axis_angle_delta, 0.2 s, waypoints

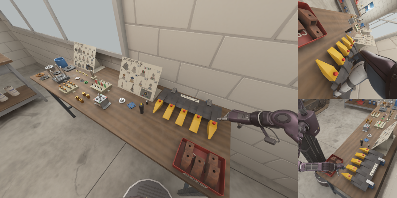R 505 -323 183, 33 -10 -94, 29 96 0, 59, tips 13 -11 103, 13 87 105, 5 36 62, -8 34 56, -18 33 50. Base. Camera 129 16 650, 68 17 -71, 25 -97 0

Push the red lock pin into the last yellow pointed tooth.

position: -6.9 2.0 1.8; rotation: 0.70 0.65 0.30 0.4; gripper: 5.9; thumb: 0.0 0.0 0.0; index: 0.0 0.2 0.0; middle: 0.0 0.0 0.0; ring: 0.0 0.1 -0.1; little: 0.0 0.0 0.0
base: 0.0 0.0 0.0
